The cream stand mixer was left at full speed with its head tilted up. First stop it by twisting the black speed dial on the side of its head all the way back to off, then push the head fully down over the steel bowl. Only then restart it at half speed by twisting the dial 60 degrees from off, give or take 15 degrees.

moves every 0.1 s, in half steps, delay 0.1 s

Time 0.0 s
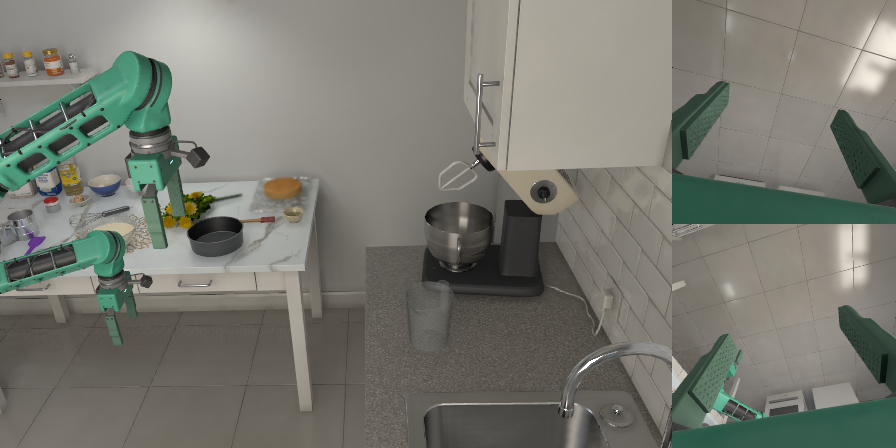C528 R423626474500600500495500400104e336591448 L348749570500600500495500400104e258686540

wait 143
R522498500501498488460
R545498500500496478460
R565496492497494463460
R575490480494490452500
R582486458485488443500
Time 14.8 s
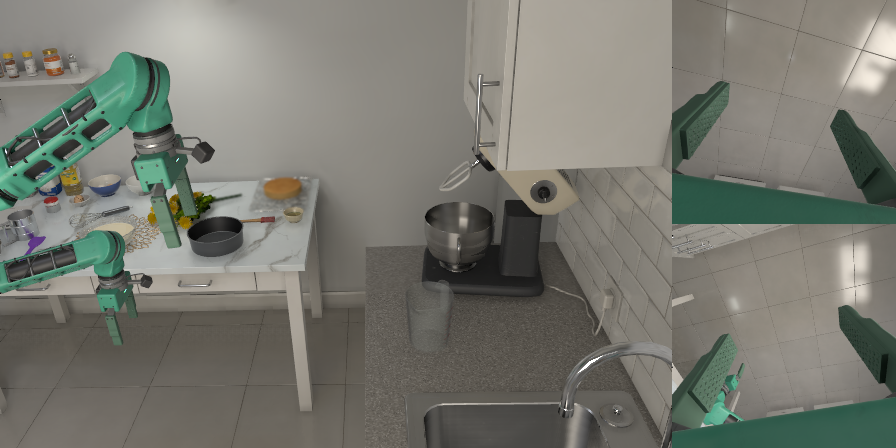C528 R430625474513599500498500400104e339601449 L348749570500600500495500400104e258686540

R585482433471484438460
R585476410455482433460
R582470391441482431465
R568466387430484432500
R555460383422484434500
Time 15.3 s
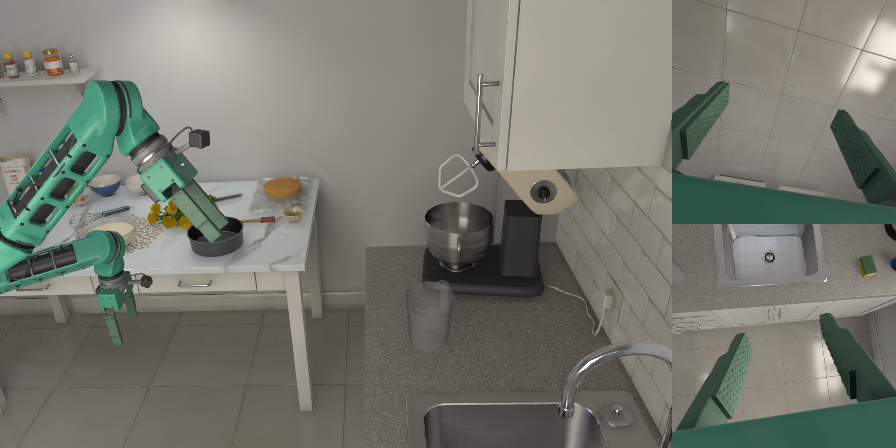C528 R450620457562576480505471405063e340630448 L348749570500600500495500400104e258686540

R535458392416486440500
R519460405412488446500
R504466428409488452500
R493472447407488458500
R486484467405488463500
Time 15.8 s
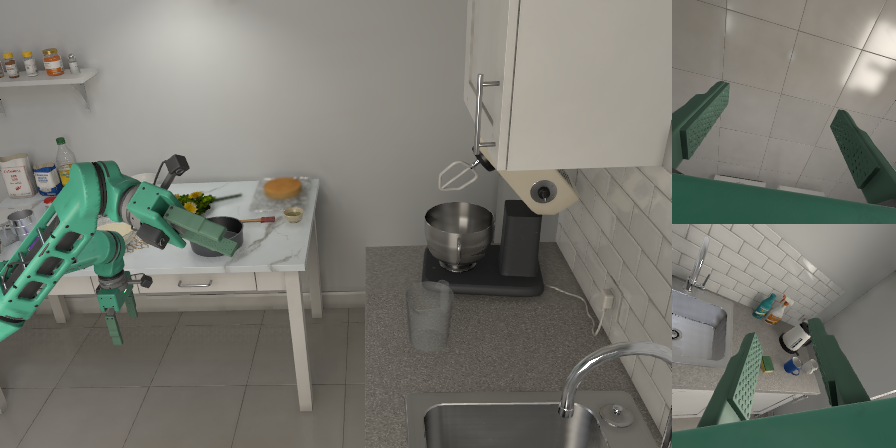C528 R458611432589514457488416447046e329661442 L348749570500600500495500400104e258686540

R480494488405488467500
R476512505403486473500
R473530522405484476500
R471552535404482479500
R470570547406480483500
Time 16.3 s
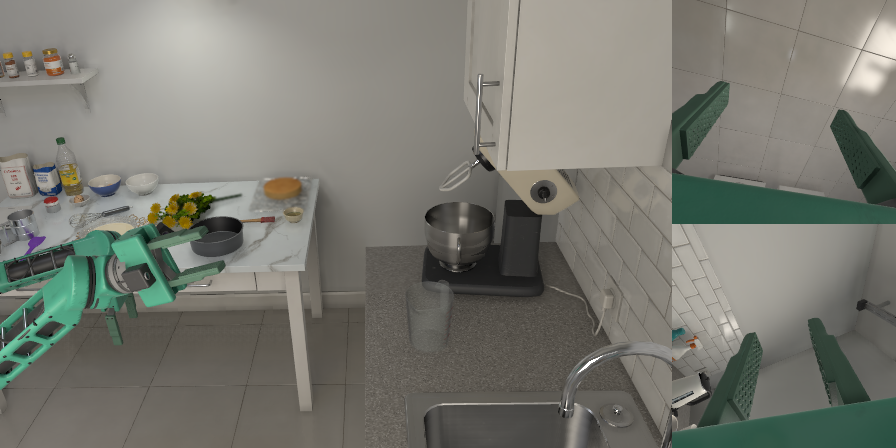C528 R452611430590463479466408519046e313680432 L348749570500600500495500400104e258686540

R469592554406476487500
R464614557408474491500
R459636557409470492500
R454656555412466495500
R450668548416462498500
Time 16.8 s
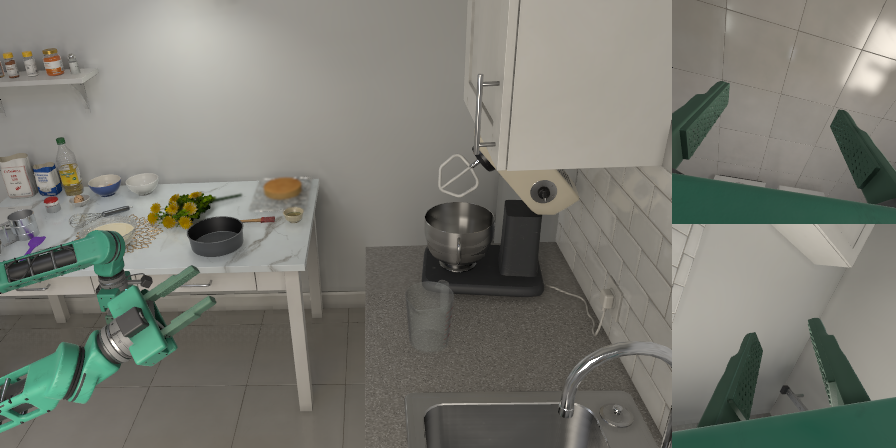C528 R444634443585457531449449569046e300690425 L348749570500600500495500400104e258686540

R447672538422460501500
R446660527434462502500
R450640516445468503500
R457612508460474505500
R471578504473480505500
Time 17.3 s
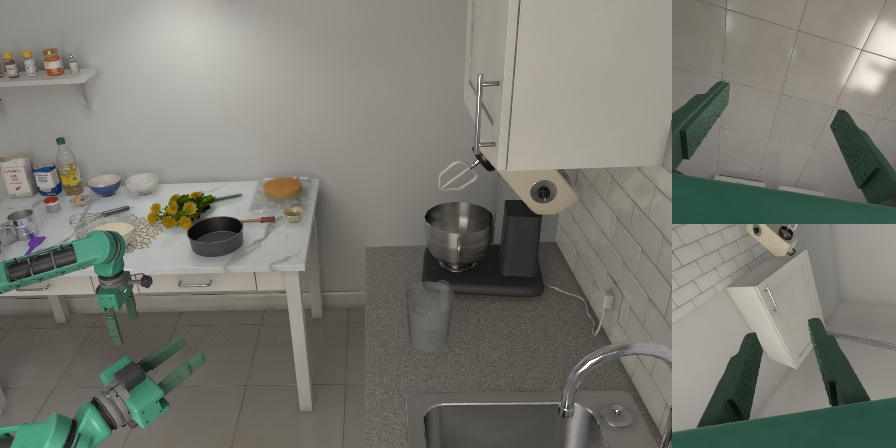C528 R432669451570485570429490569046e295692420 L348749570500600500495500400104e258686540

R485546501484488504500
R494520501
R497506499498498501500
hold
hold
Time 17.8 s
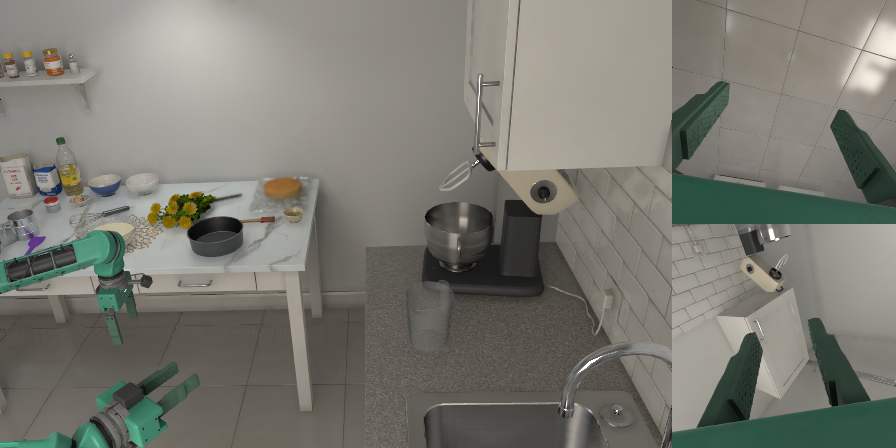C528 R426683452561500579421500561046e295692419 L348749570500600500495500400104e258686540

hold
B502500501
B506501502
R503498501 B512501504
B518502506
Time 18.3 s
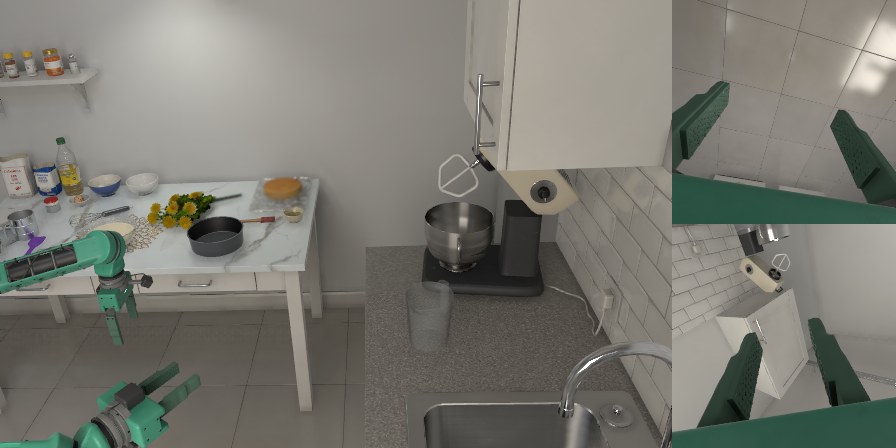C528 R427683452561500579421500561046e296692419 L348749570500600500495500400104e259686540

B524502508
B529503509
B534503511
B540504513
B545505515
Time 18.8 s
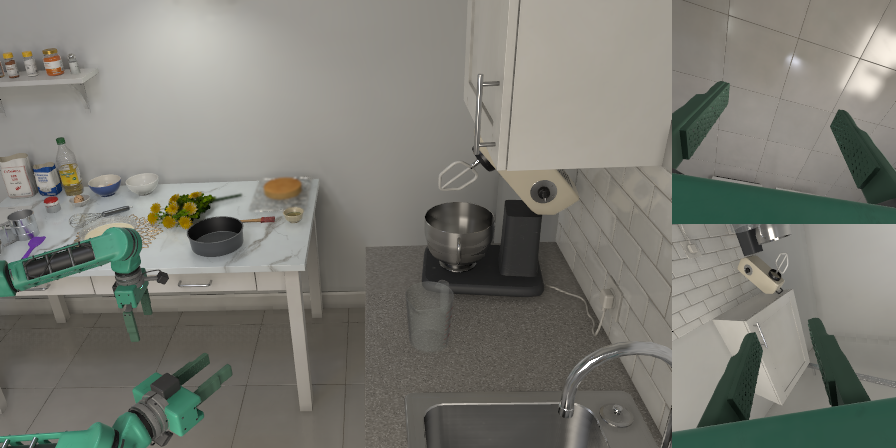C528 R441683458559500581419500559046e311692421 L359749573500600500498500400104e270686541

B549505516
B553506518
B556506519
B560506520
B564507521
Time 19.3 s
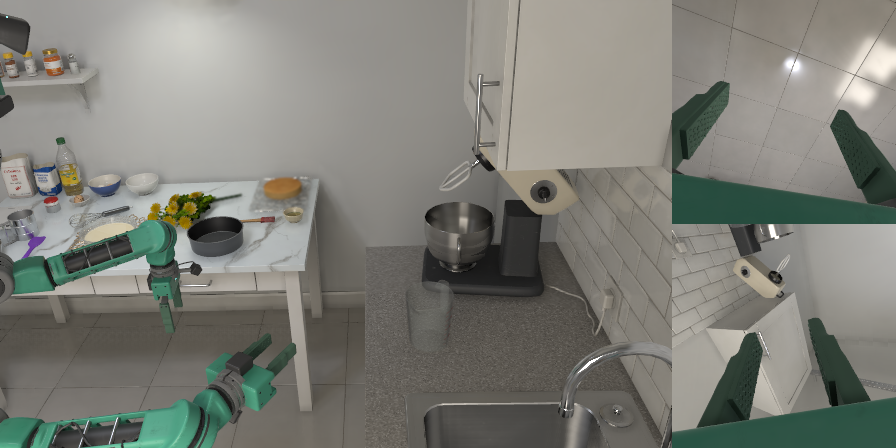C528 R470683471553500585415500553046e342692426 L380749581500600500504500400104e294686543

B568508522
B569508523
B572508524
B574508524
B575508524
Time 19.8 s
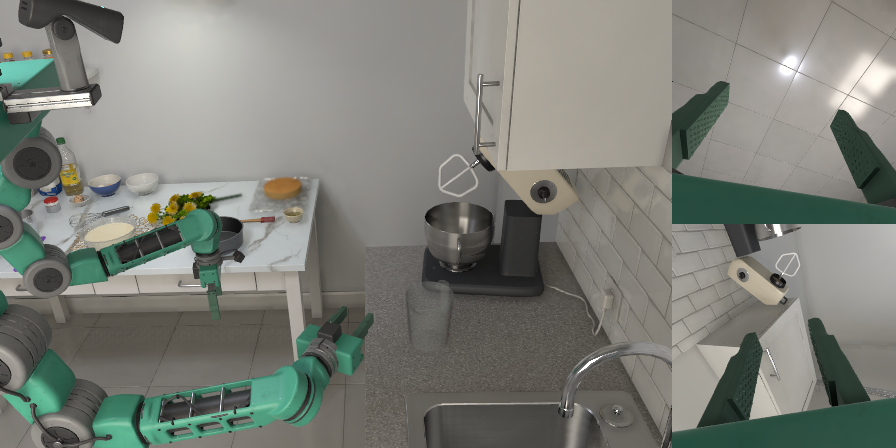C528 R506683491546500589411500546046e382692436 L408749593500600500513500401104e325686548

B575508525
B574509525
B575509525
B575509525
B574508525
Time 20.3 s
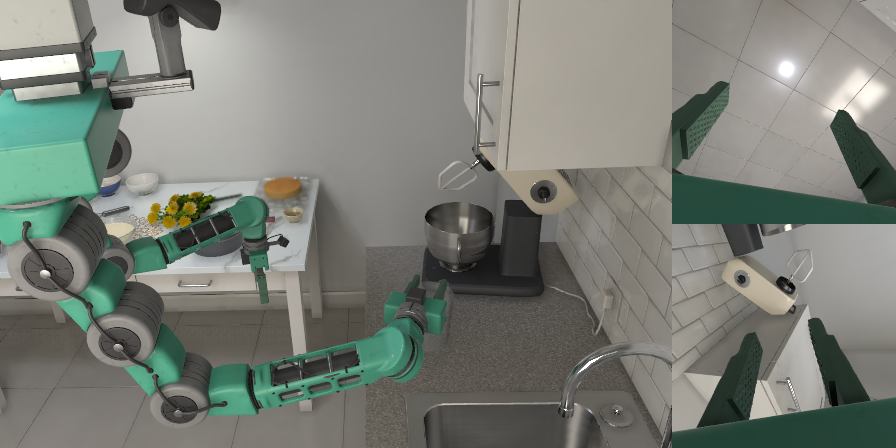C528 R544683517538500593407500538046e427692450 L437749609500600500522500402104e359686557

B573508524
B570508523
B568507522
B565507522
B562507521
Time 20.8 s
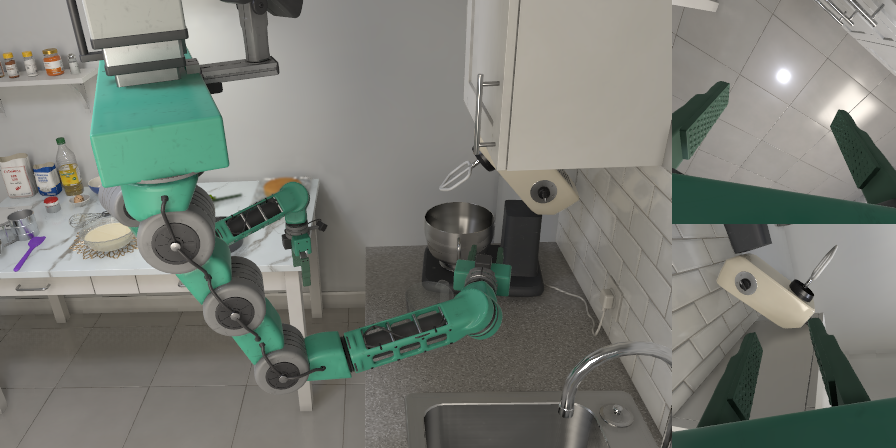C528 R579683545529500596404500529046e467692468 L464749628500600500530500405104e390686568

B558506519
B554506518
B550505517
B547505515
B542504513
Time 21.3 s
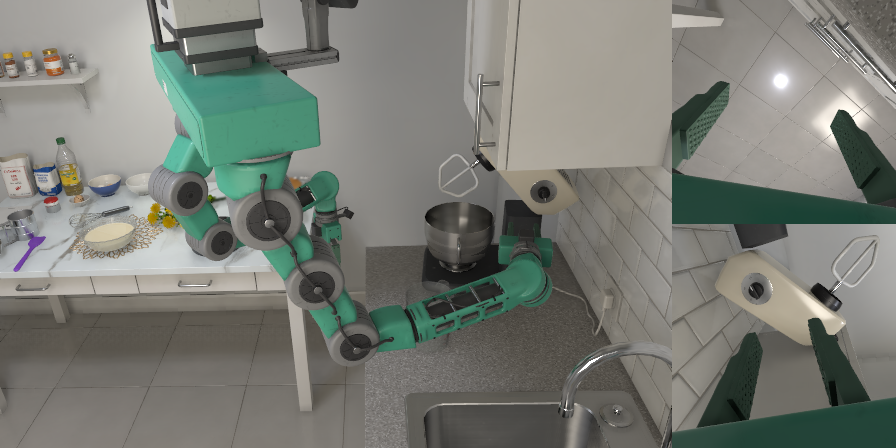C528 R605683569523500597403500523046e499692485 L484749644500600500537500407104e415686579

B537504512
B531503511
B526503509
B520502507
B514501504
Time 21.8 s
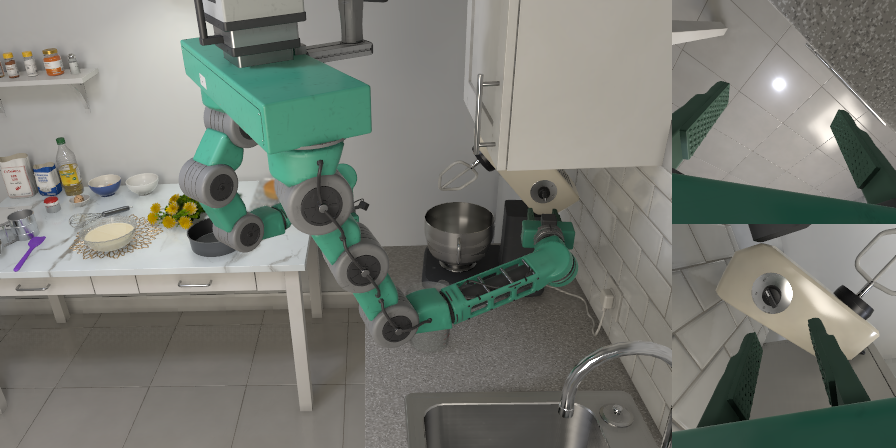C528 R619683585518500598402500518046e517692496 L496749654500600500541500409104e429686587

B509501503
hold
hold
hold
hold
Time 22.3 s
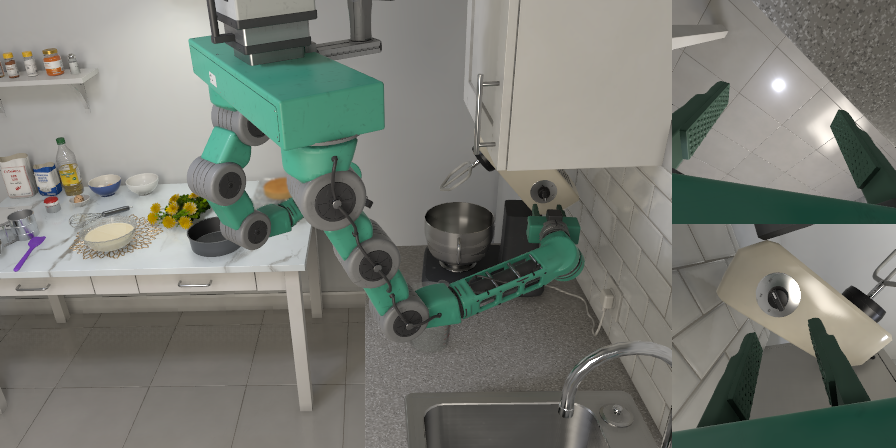C528 R622683589517500598402500517046e521692499 L498749657500600500542500409104e432686589

hold
hold
hold
hold
R505502515
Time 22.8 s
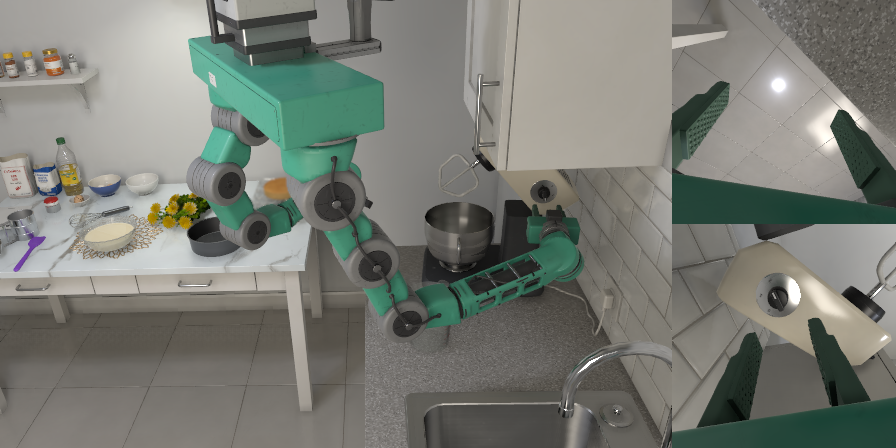C528 R622683589517500598402500517046e521692499 L498749657500600500542500409104e432686589

R513504534
R517504552
R519506560
R519506569
R519506573
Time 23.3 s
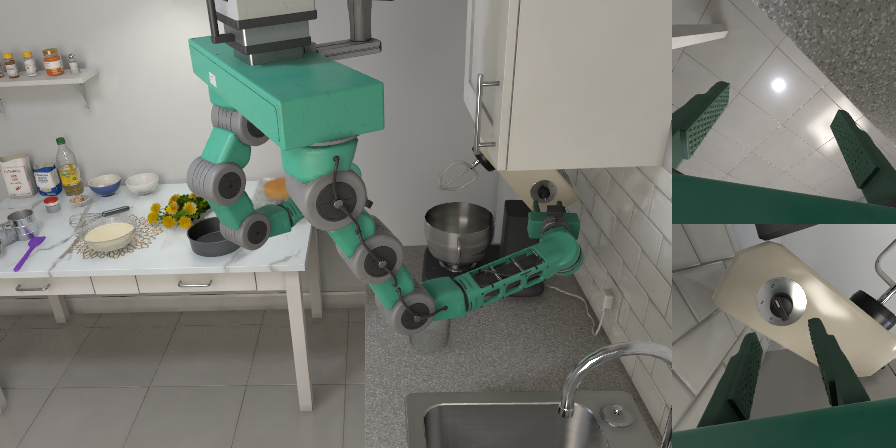C528 R625684596517500599401500517046e526689503 L498749657500600500542500409104e432686589

R516502566
R511502553
R506502539
R506502529500502500477
R503500519
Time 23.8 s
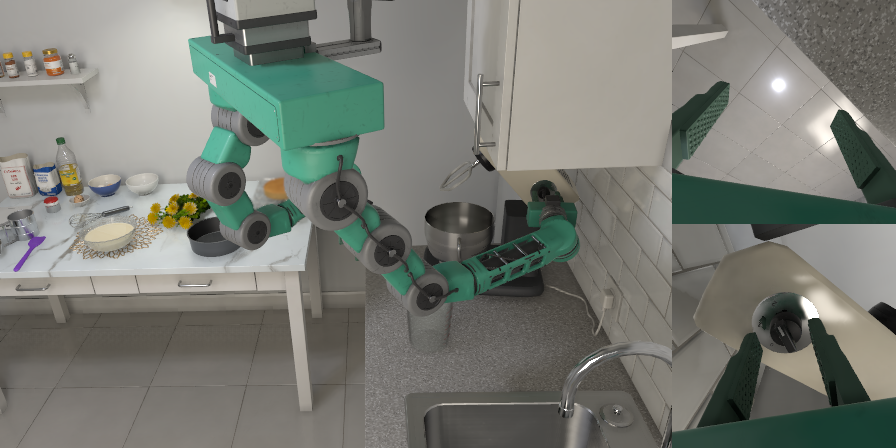C528 R629685612517500599401500517046e532683510 L498749657500600500542500409104e432686589

R503500510
hold
R501500502
hold
hold
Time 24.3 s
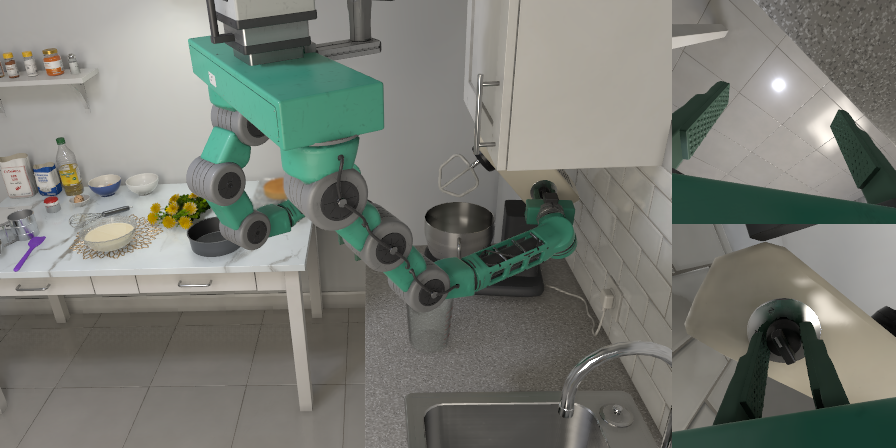C528 R629685615518500598402500518030e533682511 L498749657500600500542500409104e432686589

hold
R504500498498500496500
R504500498497500481490
R504500498494500461500
R504500498488500432500
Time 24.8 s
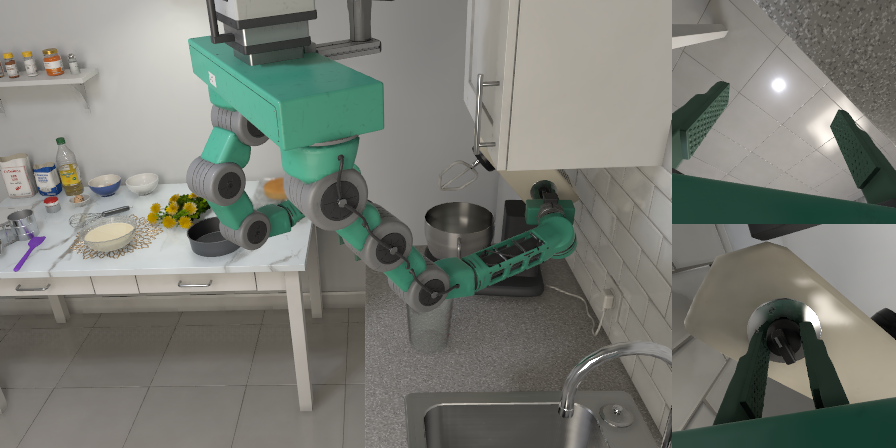C528 R629685615518500598402504518030e533682511 L498749657500600500542500409104e432686589

R504500498484500412500
R504500498481500395500
R504500498480500385500
R504500498480500380500
R504500498479500378500
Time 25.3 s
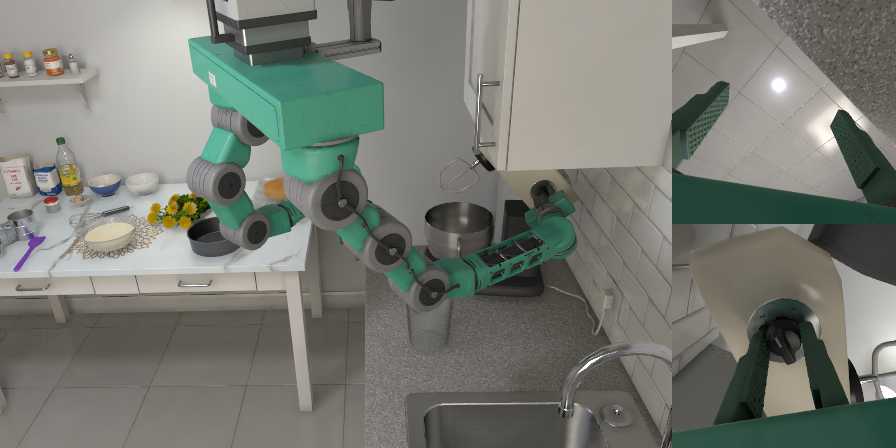C528 R629685615517500598431572512030e533682511 L498749657500600500542500409104e432686589

R504500498479502383500
R504500498481502391500
R504500498483502405500
R504500498487500421500
R504500498490500440500
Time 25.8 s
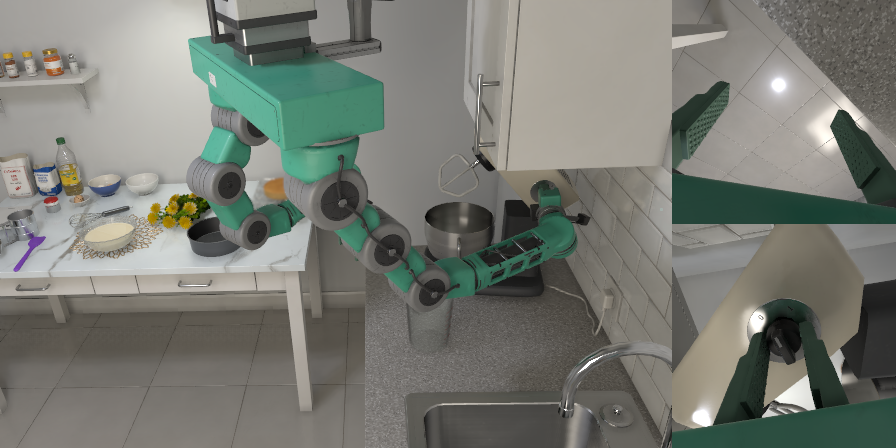C528 R629685615517500598518598497030e533682511 L498749657500600500542500409104e432686589

R504500498494500456500
R504500498496500471500
R504500498497500481500
R504500498499500489500
hold
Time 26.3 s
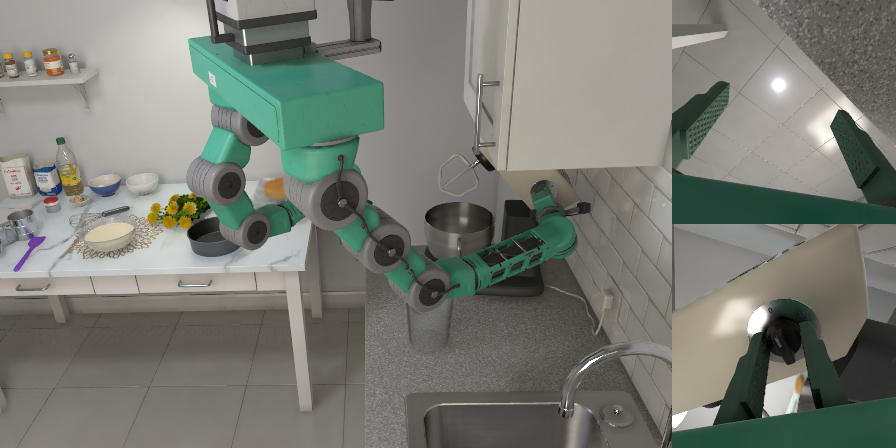C528 R629685615517500598549587491030e533682511 L498749657500600500542500409104e432686589

hold
R500500500500500500500
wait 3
R502500499500500500516
hold
hold
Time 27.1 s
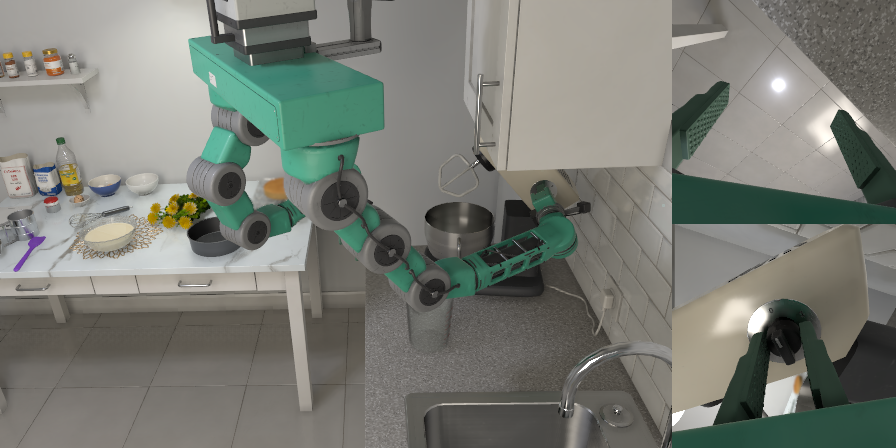C528 R629685615517500599550586491030e533682511 L498749657500600500542500409104e432686589

hold
hold
hold
hold
R497500490498500496500
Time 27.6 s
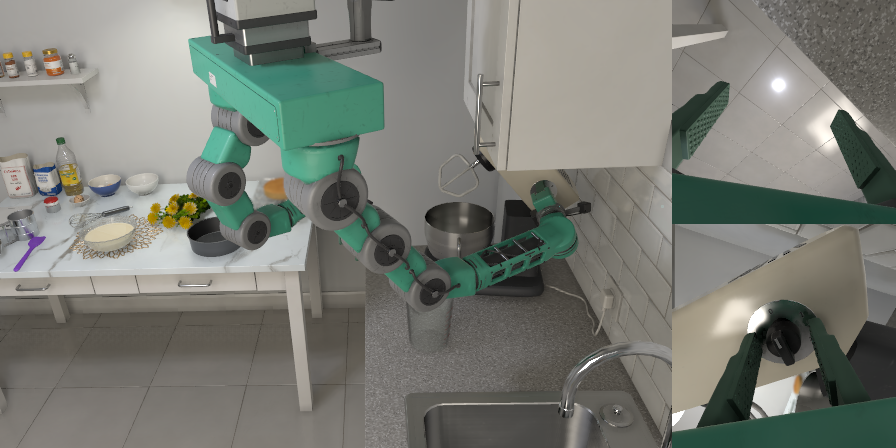C528 R629685615517500599550586491046e534682511 L498749657500600500542500409104e432686589

R496500475499502494460
R494500458500502496460
R492496448499500498460
R496470457
R503440476
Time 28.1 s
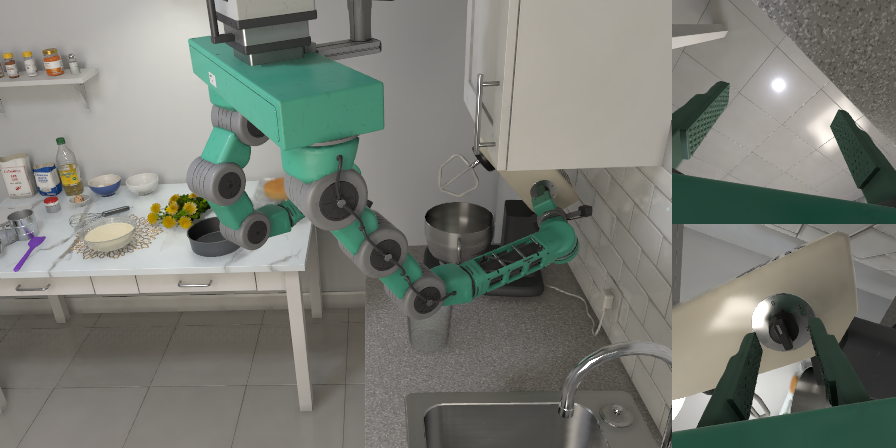C528 R628684608518500598553584490046e530685507 L498749657500600500542500409104e432686589

R512408501500500500460
R517390520500500500463
R522396538
R525414550
R518444558
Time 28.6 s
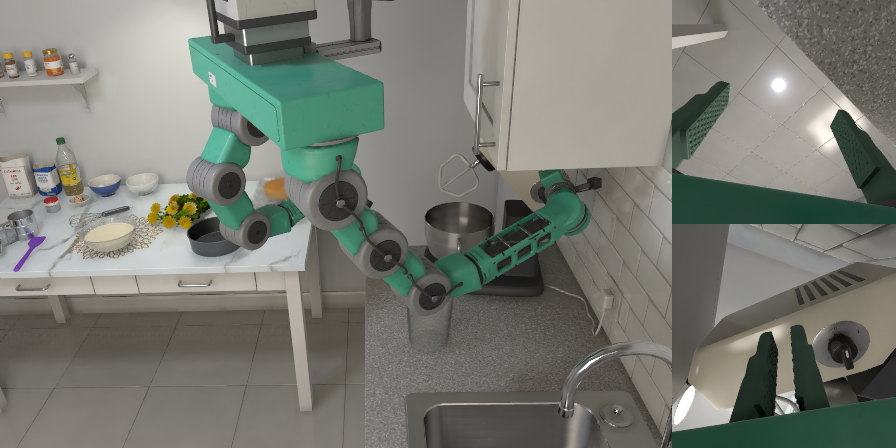C528 R630666607518500598553584490015e535682509 L498749657500600500542500409104e432686589

R508466565
R493492562
R481506547
R466512531
R454510519
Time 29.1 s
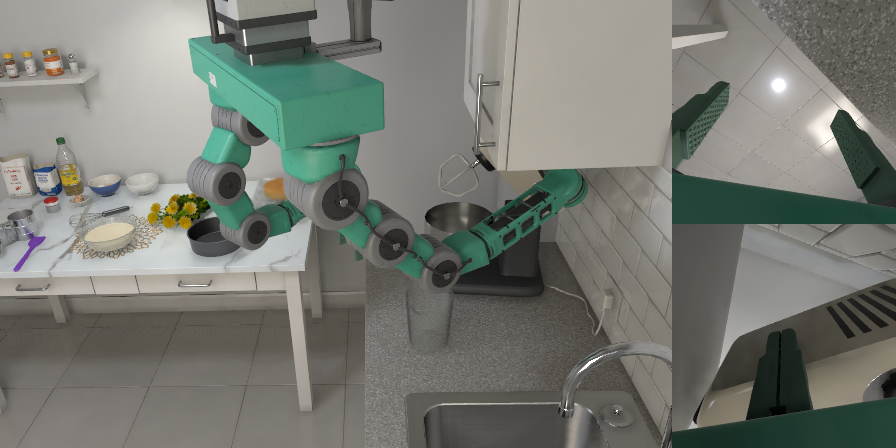C528 R632656623518500598553584490000e539675516 L498749657500600500542500409104e432686589

R439508513
R419516516
R411524518
R415530518
R423536516
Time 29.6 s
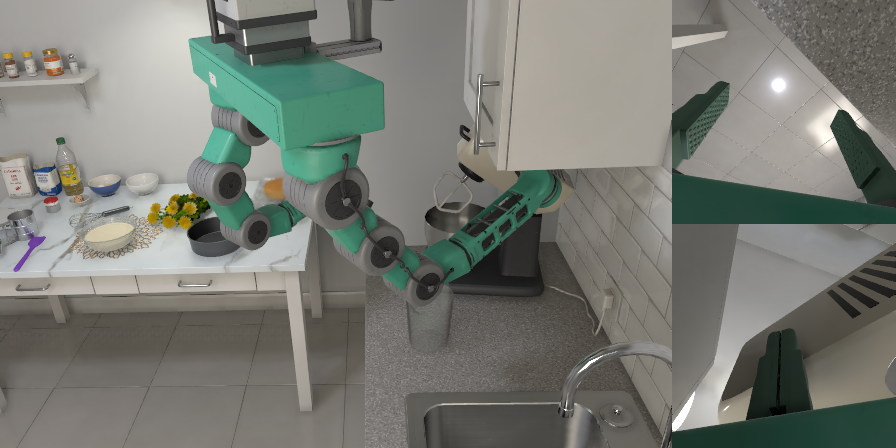C528 R618658626518500598553584490000e529683515 L498749657500600500542500409104e432686589

R429538516
R439540513
R445540512
R454538507
R461534506
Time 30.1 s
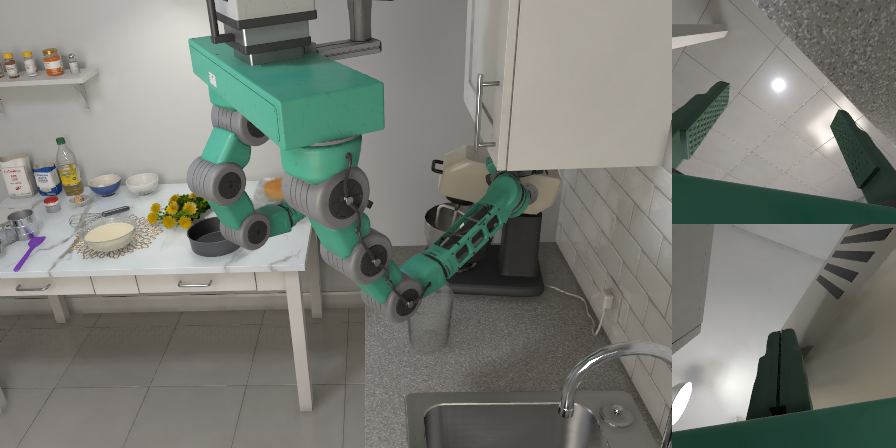C528 R602665630518500598553584490000e518690511 L498749657500600500542500409104e432686589

R471530506
R477526503
R486514503
hold
hold
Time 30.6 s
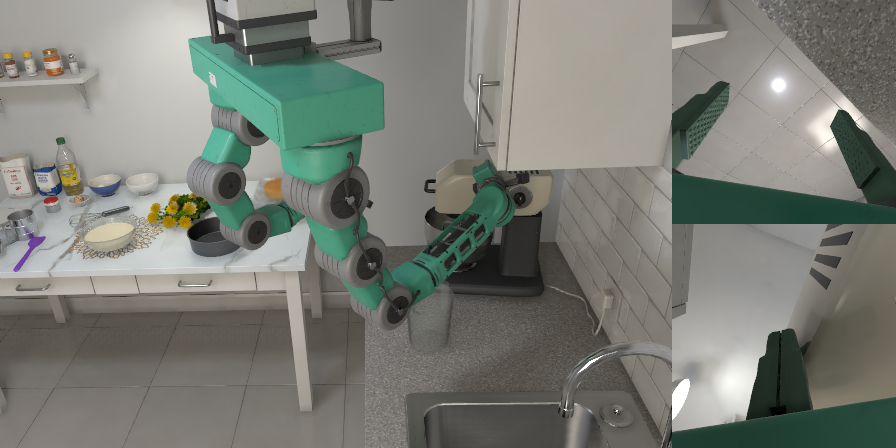C528 R596671631518500598553584490000e513692509 L498749657500600500542500409104e432686589

hold
R500498491
R503488479499500503540
R506486450501500502540
R508492431500500500540
R512516431500500500540
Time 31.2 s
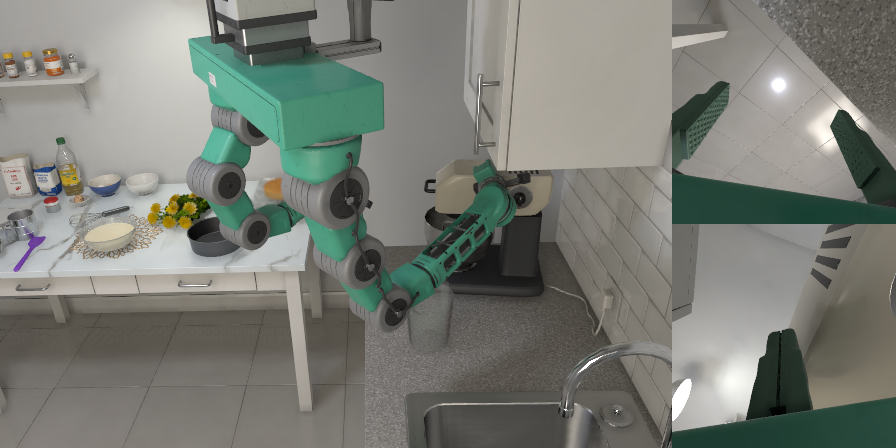C528 R596669627518500598552585490000e513693508 L498749657500600500542500409104e432686589

R518532446500500500540
R523544457502500499539
R527546460
R542556463
R558562468
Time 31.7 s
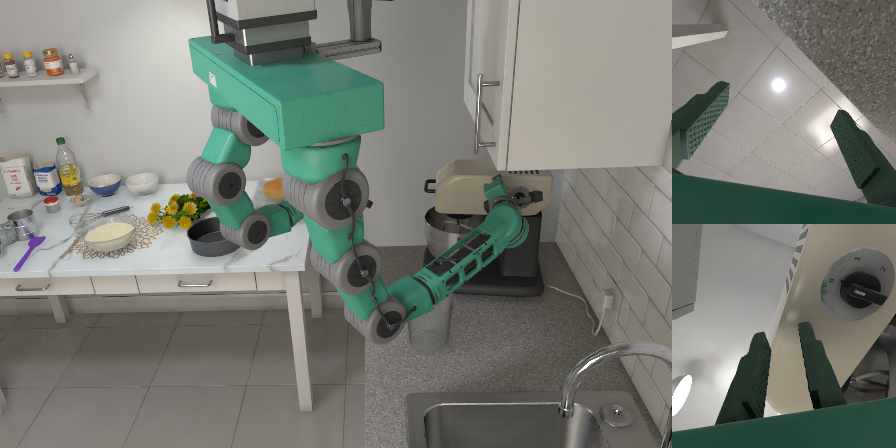C528 R600677613518500598553585490033e510695502 L498749657500600500542500409104e432686589

R563558484
R553544502
R535526525
R522516538498500501500
R511504539
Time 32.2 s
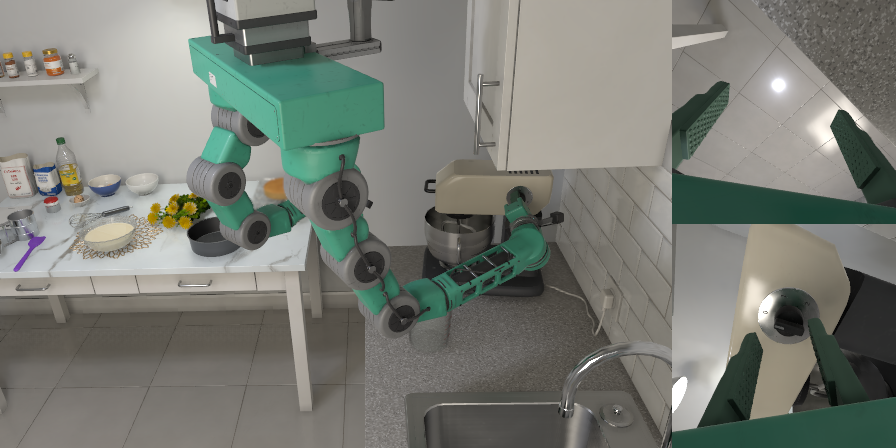C528 R613689611518499598553584491045e518692504 L498749657500600500542500409104e432686589

R506500533500500500477
R504500521
R502500513
hold
hold
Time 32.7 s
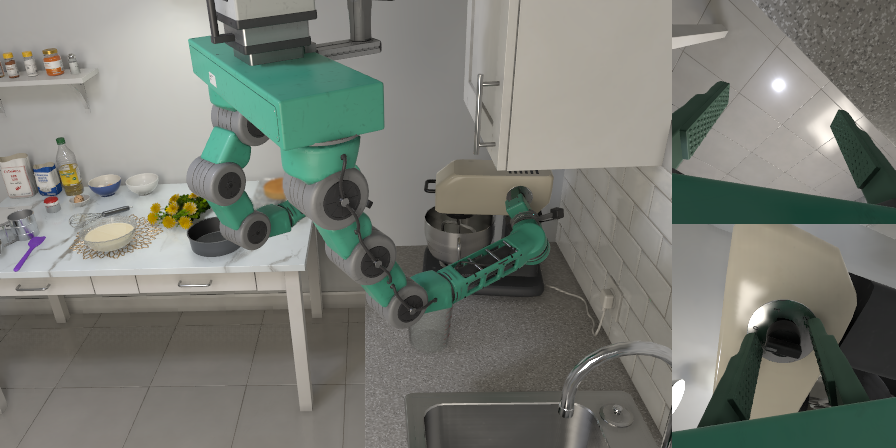C528 R615689618518500598553585491045e521690508 L498749657500600500542500409104e432686589

hold
hold
hold
hold
R500502500498500501490
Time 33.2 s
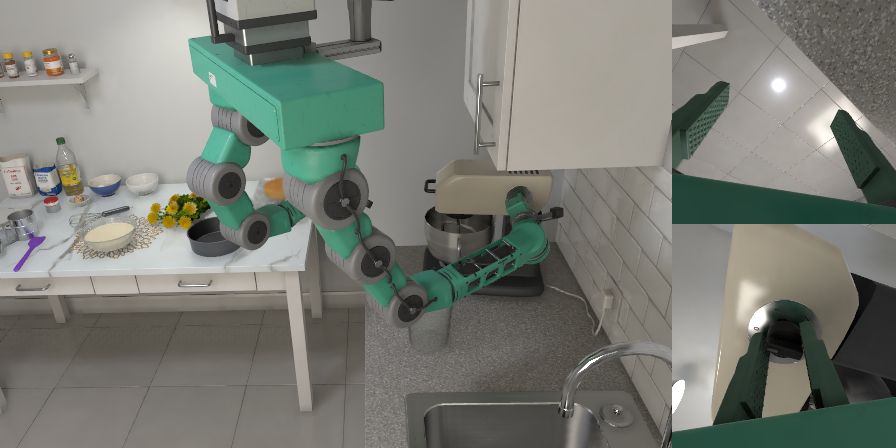C528 R615689618518500598553585491030e521690508 L498749657500600500542500409104e432686589

R500502500502500513500
R500502500504500534500
R500502500508500561500
R500502500514500585500
R500502500517500599500
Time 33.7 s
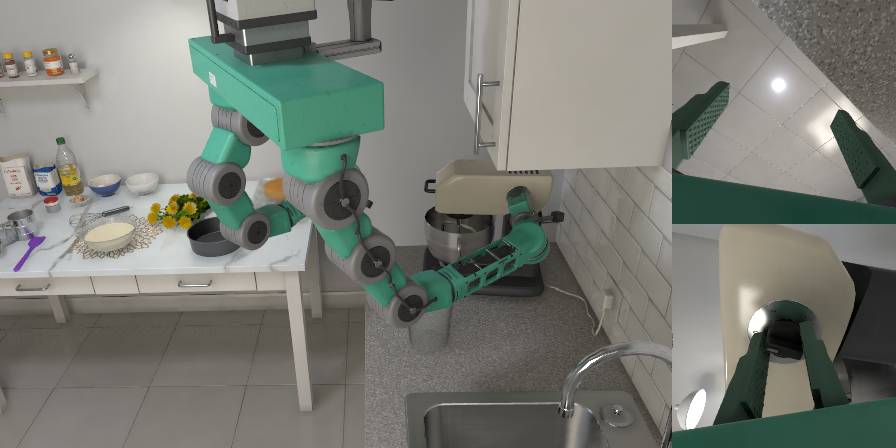C528 R615689618518500598534594494030e521690508 L498749657500600500542500409104e432686589

R500500500517500601500
R500500500516500588500
R500500500511500566500
R500498500506500539500
R500498500503500519500
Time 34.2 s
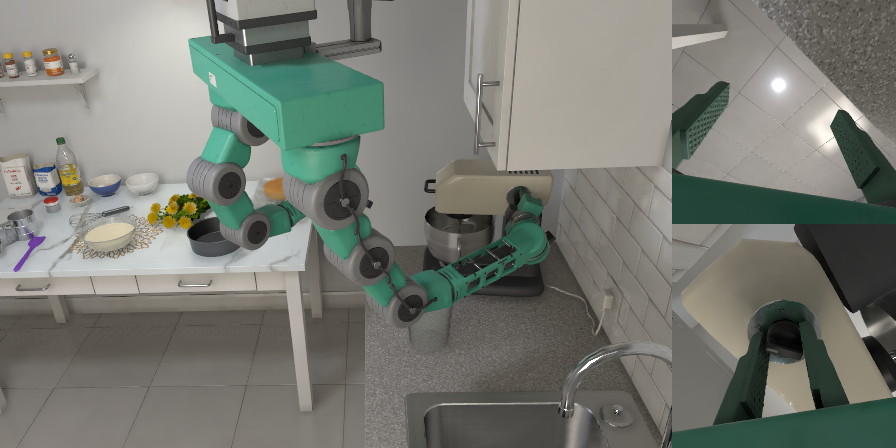C528 R615690618518500598460591507030e521690508 L498749657500600500542500409104e432686589

hold
hold
hold
hold
hold
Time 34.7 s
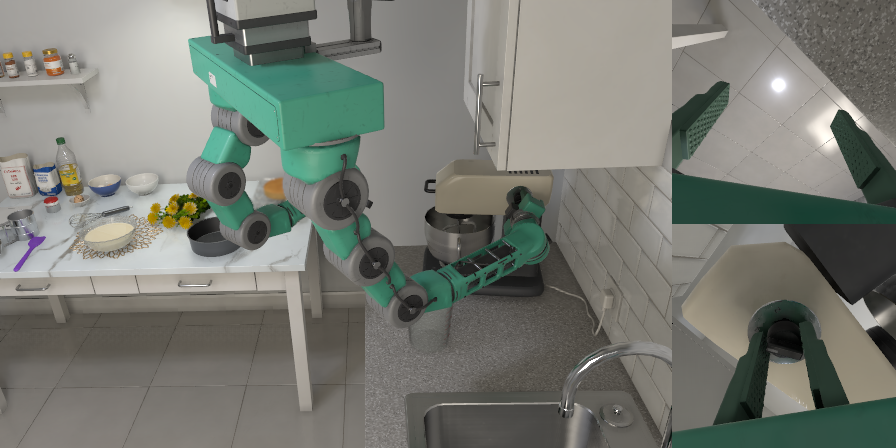C528 R615690618518500598453588509030e521690508 L498749657500600500542500409104e432686589

R502496499
hold
hold
R500496500500500500516
hold
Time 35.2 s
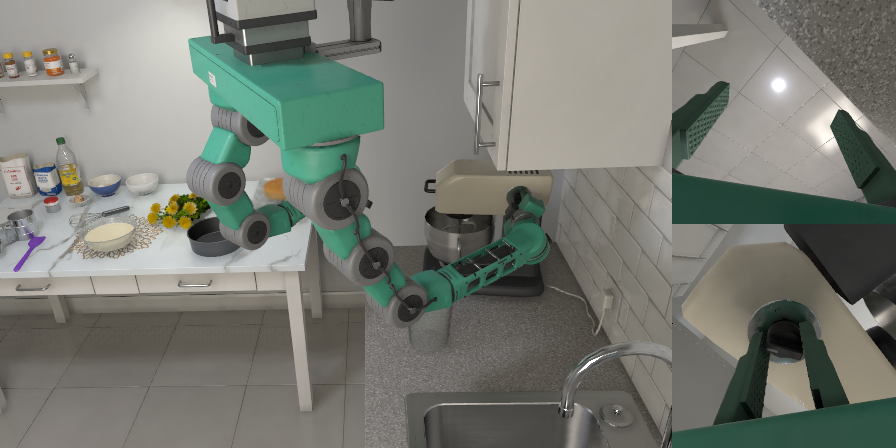C528 R615690618518500598453588509030e521690508 L498749657500600500542500409104e432686589

hold
hold
R500504500
hold
hold
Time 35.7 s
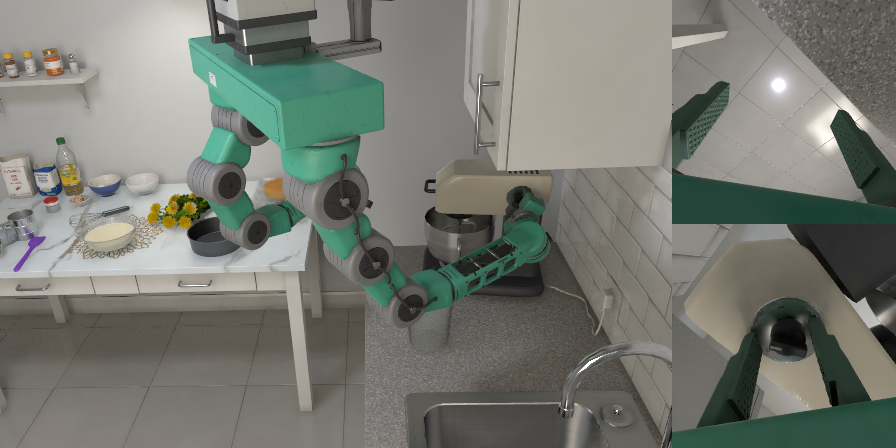C528 R615689618518500598453588509046e521690508 L498749657500600500542500409104e432686589

R497502490
R495502478500500500524
R492502453
R488502432500500500540
R482500411500500500540
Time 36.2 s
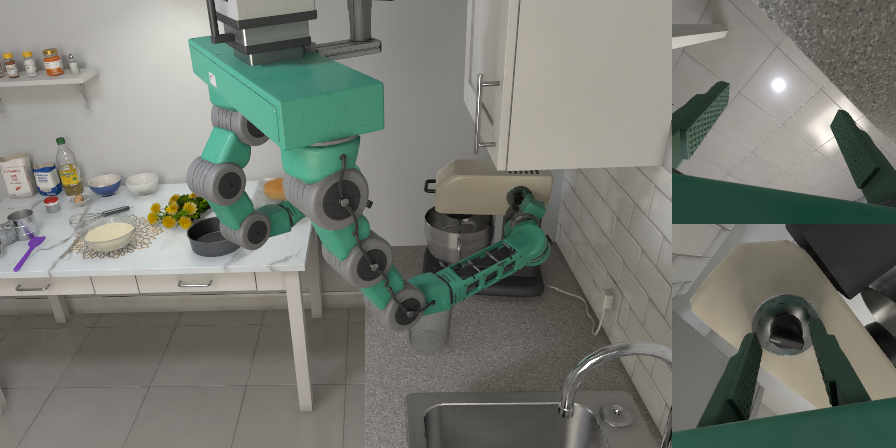C528 R614689615518500598453588509046e519691506 L498749657500600500542500409104e432686589

R474498401500498500540
R470498401500498500540
R468500411500500500540
R472500431
R480500452
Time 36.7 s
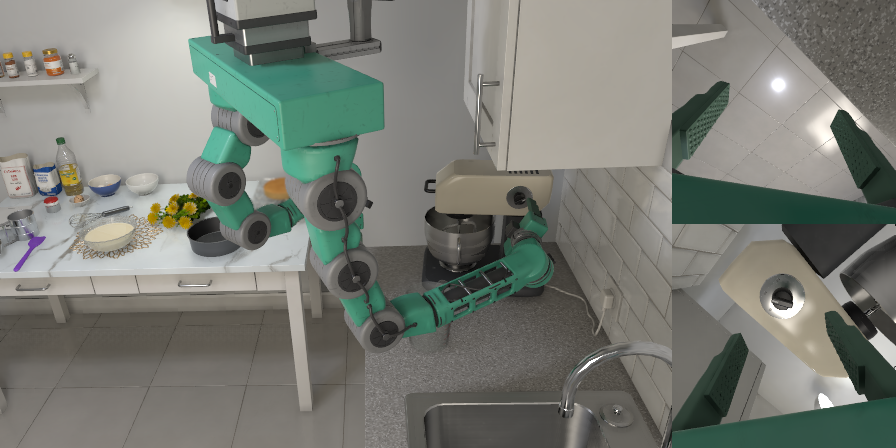C528 R608689591518500598453588508082e507696496 L498749657500600500542500409104e432686589

R489500474
R496500488
hold
hold
hold
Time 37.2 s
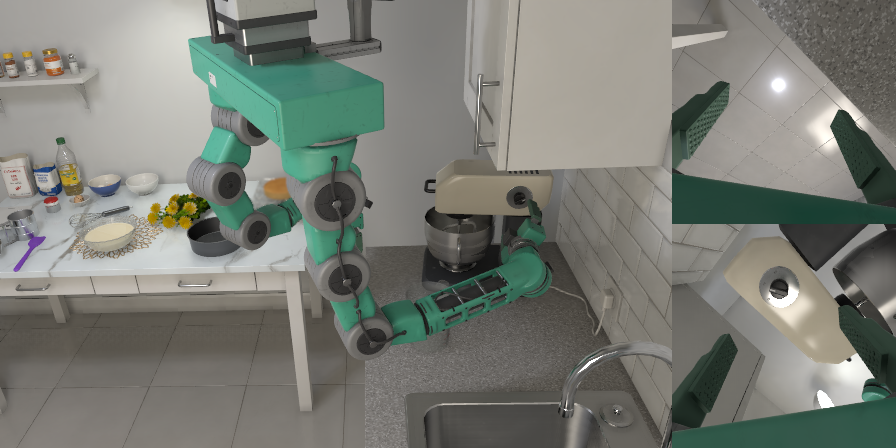C528 R605689584518500598453588509104e503697493 L498749657500600500542500409104e432686589

hold
R500502500
hold
R500502500
hold
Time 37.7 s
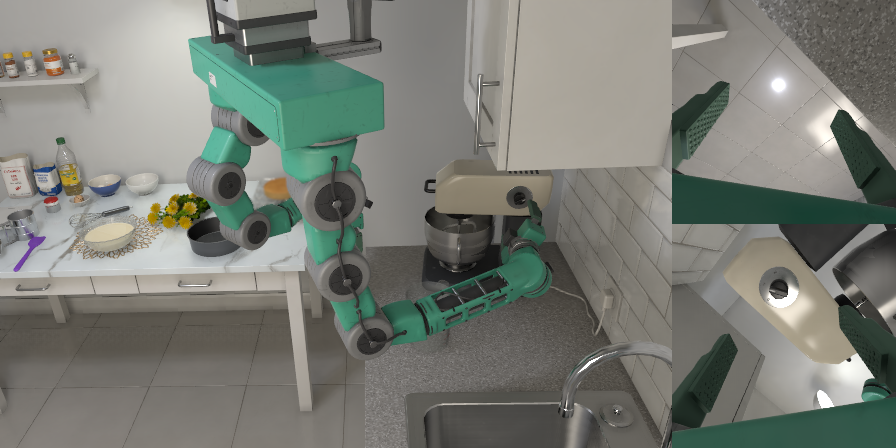C528 R605689584518500598453588509104e503697493 L498749657500600500542500409104e432686589

hold
hold
hold
hold
hold
